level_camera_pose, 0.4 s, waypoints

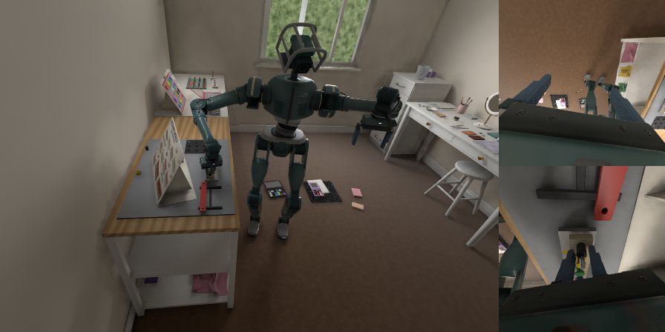R -157 843 1091, -12 94 32, -93 1 -37, 26. L 542 506 912, 0 100 0, -99 0 13, 110. Base. Camera 906, 4 59 81, 100 -7 0
R461711523488594532407501463026 L635626478500600500401500513110 B500500500

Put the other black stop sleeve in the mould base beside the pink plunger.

R459704524488594532407500463026
